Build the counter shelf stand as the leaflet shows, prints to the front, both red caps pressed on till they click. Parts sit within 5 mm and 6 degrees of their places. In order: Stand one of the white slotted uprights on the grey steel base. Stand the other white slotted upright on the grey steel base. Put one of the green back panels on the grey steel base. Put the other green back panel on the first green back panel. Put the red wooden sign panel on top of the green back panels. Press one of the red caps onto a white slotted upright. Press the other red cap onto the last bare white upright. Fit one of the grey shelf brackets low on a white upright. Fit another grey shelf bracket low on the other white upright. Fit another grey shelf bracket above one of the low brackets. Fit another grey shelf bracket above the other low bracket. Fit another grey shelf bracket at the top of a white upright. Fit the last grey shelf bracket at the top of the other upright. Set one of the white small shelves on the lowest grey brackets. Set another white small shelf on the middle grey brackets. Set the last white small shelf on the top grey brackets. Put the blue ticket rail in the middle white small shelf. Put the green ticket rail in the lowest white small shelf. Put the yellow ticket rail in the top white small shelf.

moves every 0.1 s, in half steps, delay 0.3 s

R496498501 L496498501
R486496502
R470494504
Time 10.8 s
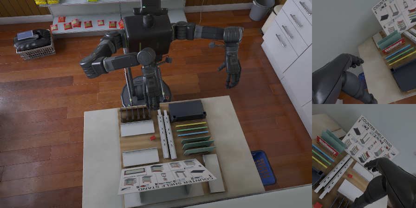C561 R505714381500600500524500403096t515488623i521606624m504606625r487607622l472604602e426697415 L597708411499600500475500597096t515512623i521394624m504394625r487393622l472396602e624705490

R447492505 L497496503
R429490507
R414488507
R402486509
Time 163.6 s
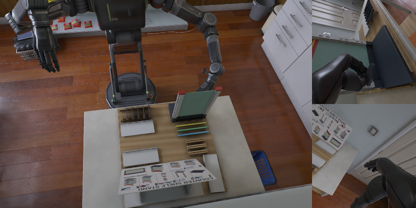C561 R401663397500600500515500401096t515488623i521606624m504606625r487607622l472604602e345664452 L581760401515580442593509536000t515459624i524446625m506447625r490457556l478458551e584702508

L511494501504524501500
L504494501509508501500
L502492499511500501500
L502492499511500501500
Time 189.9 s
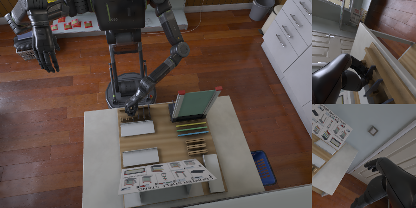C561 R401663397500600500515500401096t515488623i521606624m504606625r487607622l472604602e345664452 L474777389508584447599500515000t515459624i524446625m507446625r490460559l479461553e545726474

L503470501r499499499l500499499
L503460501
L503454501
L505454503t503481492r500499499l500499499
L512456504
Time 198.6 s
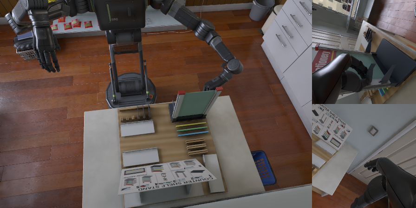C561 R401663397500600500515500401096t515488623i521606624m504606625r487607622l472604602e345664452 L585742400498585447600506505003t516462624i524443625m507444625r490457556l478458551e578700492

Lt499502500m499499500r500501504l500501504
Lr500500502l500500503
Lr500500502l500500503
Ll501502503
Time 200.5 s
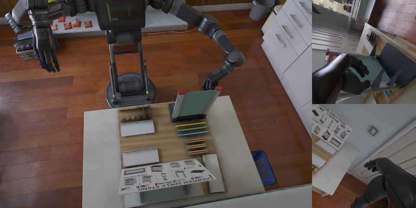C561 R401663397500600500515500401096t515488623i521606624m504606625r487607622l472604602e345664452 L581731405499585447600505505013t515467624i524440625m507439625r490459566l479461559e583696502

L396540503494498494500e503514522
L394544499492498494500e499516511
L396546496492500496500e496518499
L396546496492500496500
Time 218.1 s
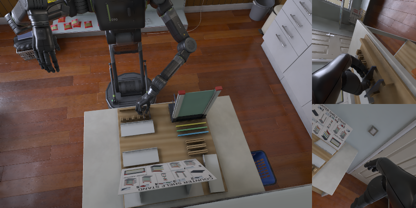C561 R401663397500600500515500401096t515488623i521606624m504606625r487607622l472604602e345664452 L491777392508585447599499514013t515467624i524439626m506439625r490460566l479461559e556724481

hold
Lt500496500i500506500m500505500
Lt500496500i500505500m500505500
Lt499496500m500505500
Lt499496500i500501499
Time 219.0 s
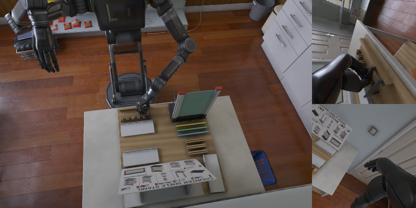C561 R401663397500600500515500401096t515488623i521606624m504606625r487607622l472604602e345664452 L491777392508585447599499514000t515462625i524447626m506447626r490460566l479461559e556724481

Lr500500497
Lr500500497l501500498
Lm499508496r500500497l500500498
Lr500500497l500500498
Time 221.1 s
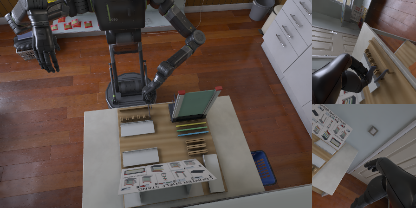C561 R401663397500600500515500401096t515488623i521606624m504606625r487607622l472604602e345664452 L505756405513585449598498521000t515461624i524448625m506447625r490458556l478459551e572714492

L586450558500488500500
L593446545501486502500
L595442532501486504500
L598440510499486504500
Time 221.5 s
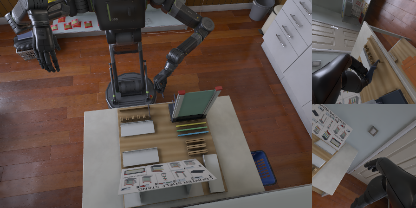C561 R401663397500600500515500401096t515488623i521606624m504606625r487607622l472604602e345664452 L522746417518585450596497529000t515461624i524448625m506447625r490458556l478459551e583703508

L601440494497484503500
L603446481497484503500
L601454475497486503500
L603458468496488501500
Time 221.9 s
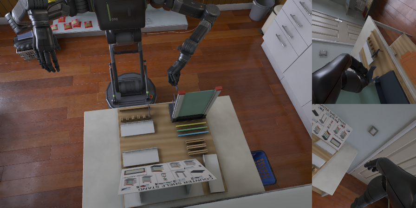C561 R401663397500600500515500401096t515488623i521606624m504606625r487607622l472604602e345664452 L542735421521585451592500539000t515461624i524448625m506447625r490458556l478459551e589692520

L603462466494488500500
L596470466496490499500
L585476466495490497500
L569482467
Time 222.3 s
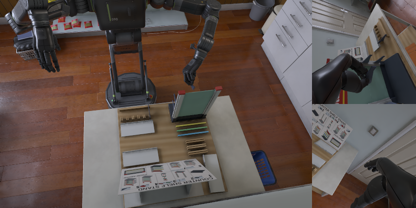C561 R401663397500600500515500401096t515488623i521606624m504606625r487607622l472604602e345664452 L563726415524584451588502547000t515461624i524448625m506447625r490458556l478459551e589689522

L553488468497494499500
L535496472
L519500475
hold
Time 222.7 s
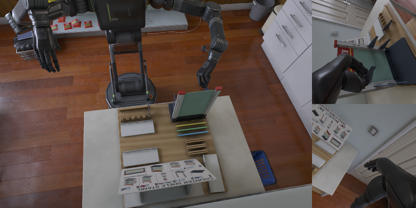C561 R401663397500600500515500401096t515488623i521606624m504606625r487607622l472604602e345664452 L578723407527583450586503551000t515461624i524448625m506447625r490458556l478459551e589691518

hold
hold
L499498503
hold
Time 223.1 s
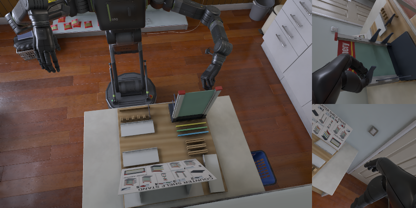C561 R401663397500600500515500401096t515488623i521606624m504606625r487607622l472604602e345664452 L581723404527583450586503552000t515461624i524448625m506447625r490458556l478459551e588692514

L499496496498500501500
L498492488493504504500e499498492
L495492485494504506500
L494494489
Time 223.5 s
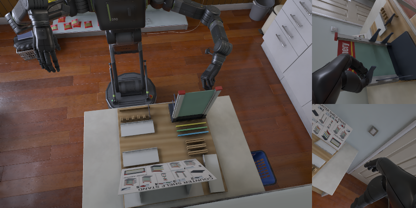C561 R401663397500600500515500401096t515488623i521606624m504606625r487607622l472604602e345664452 L581723404527582450586503552000t515461624i524448625m506447625r490458556l478459551e588693514

L490496495
L491496497
L493498498500508500500
L503498501500520500500
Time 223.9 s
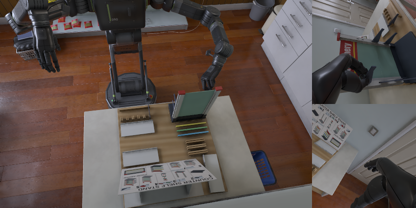C561 R401663397500600500515500401096t515488623i521606624m504606625r487607622l472604602e345664452 L580723401524582448586507550000t515461624i524448625m506447625r490458556l478459551e587693512

L510498505500532500500
L515498508500536500500t503482493i497511496m500507497r500499500
L515498508500538500500
L516498505502536499500
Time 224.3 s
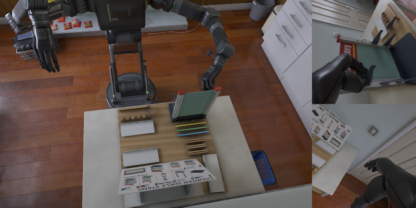C561 R401663397500600500515500401096t515488623i521606624m504606625r487607622l472604602e345664452 L580723401517582445592507540000t515461624i524448625m506448625r490458556l478459551e586694509

L512496504504530499500
L507494502506516500500
L502492499509504501500
L502492499511500501500
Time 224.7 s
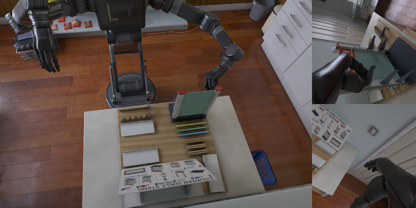C561 R401663397500600500515500401096t515488623i521606624m504606625r487607622l472604602e345664452 L583723401503582443598507516000t515461624i523448626m507448625r490457556l478459551e584695501

L500492500509500501500
hold
hold
L499498503
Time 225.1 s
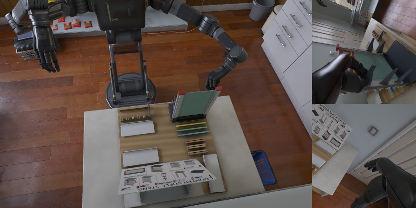C561 R401663397500600500515500401096t515488623i521606624m504606625r487607622l472604602e345664452 L584722401501585448599507514000t515461624i523448626m507447625r490457556l478459551e582694497

hold
hold
hold
hold
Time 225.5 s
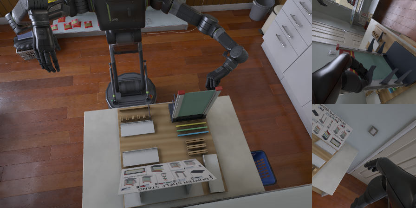C561 R401663397500600500515500401096t515488623i521606624m504606625r487607622l472604602e345664452 L584722401501586449599507514000t515461624i523448626m507447625r490457556l478459551e582693496

L496498501
hold
hold
hold
L502496499503502503500
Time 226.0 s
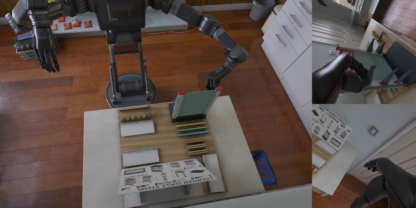C561 R401663397500600500515500401096t515488623i521606624m504606625r487607622l472604602e345664452 L583722401501586449599507514000t515461624i523448626m507448625r490457556l478459551e582693496

L503494497507504508500
L501492496509504508500
L499494498508502504500
L498498501507500502500
L499502503506500500500
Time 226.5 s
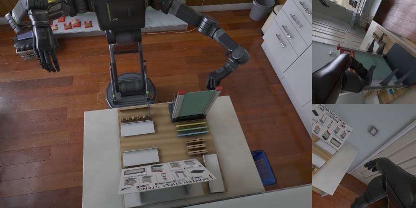C561 R401663397500600500515500401096t515488623i521606624m504606625r487607622l472604602e345664452 L584722400497588452599511513000t515461624i523448626m507447625r490457556l478459551e580692492

L499504503
L499504503
L499504503494500500500
L499504504489500499500
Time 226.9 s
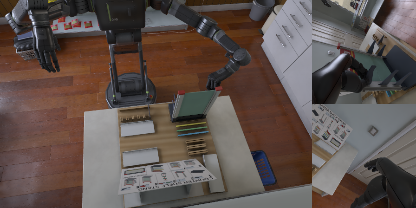C561 R401663397500600500515500401096t515488623i521606624m504606625r487607622l472604602e345664452 L584722400496590456599511513000t515461624i523448626m507447625r490457556l478459551e579691489

L499502504491500499500
hold
hold
hold
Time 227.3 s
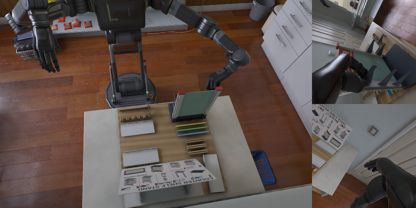C561 R401663397500600500515500401096t515488623i521606624m504606625r487607622l472604602e345664452 L584723401496587451599511512000t515461624i523448626m507447625r490457556l478459551e580693492

Lt503487495i499508497m499506497
Lt501496499i500503499m500502499
Lt500501500i500499500m500499500
Lt500501500
Lt500501500i500498500m500498500
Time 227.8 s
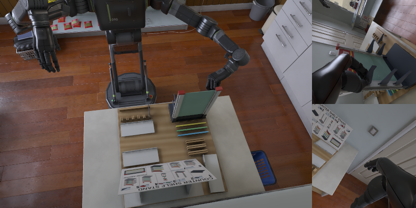C561 R401663397500600500515500401096t515488623i521606624m504606625r487607622l472604602e345664452 L584723400496587451599511512000t515461624i524448626m506447625r490457556l478459551e580693492

Lt500502500i500498500m500497500
Lt500505500i499493500m500493500r500501501l500501501
Lt500505500i499493500r500502504l501503503
Lt500503500i500495499l500501504
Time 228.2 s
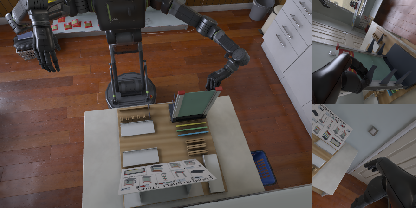C561 R401663397500600500515500401096t515488623i521606624m504606625r487607622l472604602e345664452 L584723400496587451599511512003t515463624i524446626m507445625r490457556l478459551e580693492

Lt500500501r500501507l500501503
Lt500499500l500499504
Lr500500504
Lr500500502l500500503
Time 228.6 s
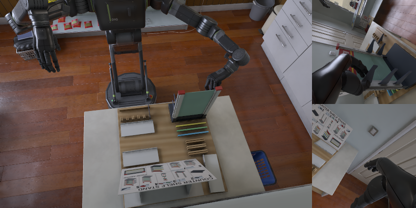C561 R401663397500600500515500401096t515488623i521606624m504606625r487607622l472604602e345664452 L584723400496587451599511512014t515468624i523440625m507439625r490459561l478460554e580693492

Lr500500502
hold
Ll501500501
L497494505t500501500
L498486507
L497476509
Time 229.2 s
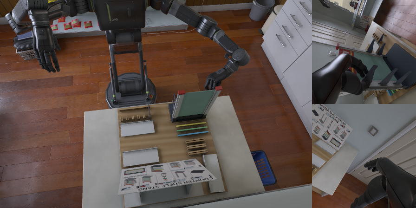C561 R401663397500600500515500401096t515488623i521606624m504606625r487607622l472604602e345664452 L584723400496587451599511512013t515467624i523439625m507439625r490460566l478461558e580693492

L496468514
L496460518
L496454520
L488456521t500498499m500502499e513482521
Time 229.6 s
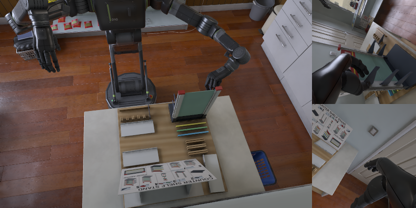C561 R401663397500600500515500401096t515488623i521606624m504606625r487607622l472604602e345664452 L584720402496587451599511512014t515468624i523439625m507439625r490459566l479461559e581692494

L473468520499500498500t501494499i500502500m500504499r500500498l500500499
L453486516t500499500i500499500m500501500r500500499l500500501
L429504515501500496500t500495499i500502499m500502499r500500498l500500499
L407520512501500496500t499503501i500499500m500498500r500500501l500500501
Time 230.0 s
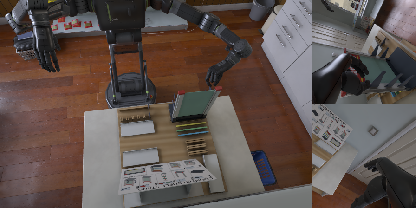C561 R401663397500600500515500401096t515488623i521606624m504606625r487607622l472604602e345664452 L581712406497587451599510512011t515465623i523440625m507441625r490459566l479461559e583689498

L394532512500500494500m500498501
L389540507498500494500t500504501
L390544505498498494500
L388550499498500494500e494516494
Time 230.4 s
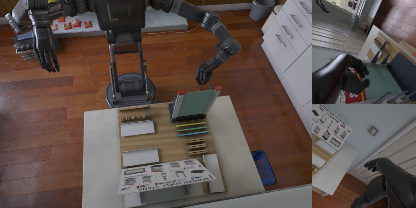C561 R401663397500600500515500401096t515488623i521606624m504606625r487607622l472604602e345664452 L567715408500587451599507512009t515464624i523440625m507441624r490460565l478461559e585691503

L391552496500500494500
L396558490
L399562487499500496500
L404566483499500496500
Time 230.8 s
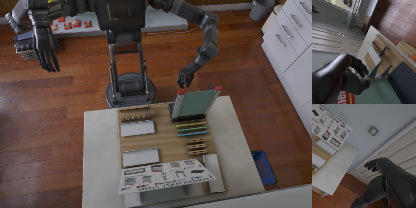C561 R401663397500600500515500401096t515488623i521606624m504606625r487607622l472604602e345664452 L545724408504587451599502513013t515467624i523439625m507439626r490459566l478461560e585695505

L406568483
L410572481497498499500
L412576483496498499500
L418578483496500499500e461540464
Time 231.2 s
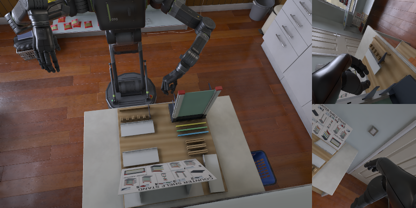C561 R401663397500600500515500401096t515488623i521606624m504606625r487607622l472604602e345664452 L526738404507587451599499513013t515467624i523439625m507439626r490459566l478461560e580701498

L427578482496500499500
L440570484496498499500
L453562486
L470554487
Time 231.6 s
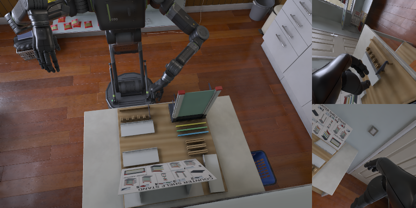C561 R401663397500600500515500401096t515488623i521606624m504606625r487607622l472604602e345664452 L506756400508586449599499514013t515467624i523439625m507439626r490459566l478461560e570712488

L485542488498500501500
L494526494
hold
L501500502
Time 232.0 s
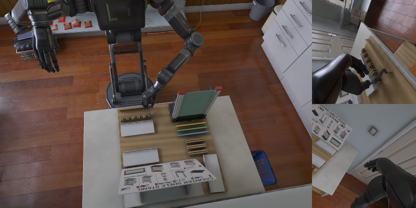C561 R401663397500600500515500401096t515488623i521606624m504606625r487607622l472604602e345664452 L499767396508585448599499515013t515467624i523439625m507439626r490459566l478461560e564718485

hold
hold
hold
hold
L503496501
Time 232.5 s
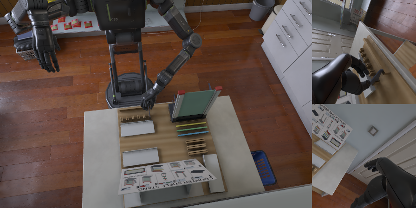C561 R401663397500600500515500401096t515488623i521606624m504606625r487607622l472604602e345664452 L499769396508585448599500515013t515467624i523439625m507439626r490459566l478461560e563719485

hold
hold
L503498501
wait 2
L502508499497500499500
L503518497
L502530493
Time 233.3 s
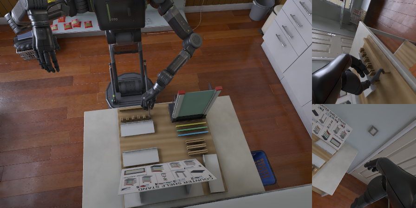C561 R401663397500600500515500401096t515488623i521606624m504606625r487607622l472604602e345664452 L499769396508585448599500515013t515467624i523439625m507439626r490459566l478461560e564719485

L503534489
L501528491
L503518495
L501508497
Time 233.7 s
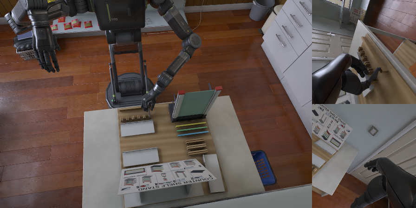C561 R401663397500600500515500401096t515488623i521606624m504606625r487607622l472604602e345664452 L500773394509585447599499515013t515467624i523439625m507439626r490459566l478461560e561721485

L500504500
hold
hold
Lt500497500i500501500m500504499
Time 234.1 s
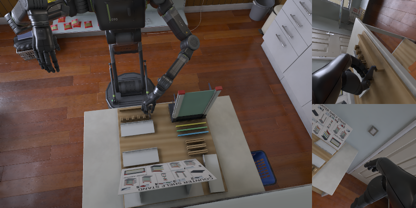C561 R401663397500600500515500401096t515488623i521606624m504606625r487607622l472604602e345664452 L500777393509585447599499515013t515467624i523439625m507439626r490459566l478461560e560722484

Lt500495500i500503500m500506499
Lt500495500i500504500m500505500
Lt500496500i500504500m500504500
Lt500496500i500504500m500505500
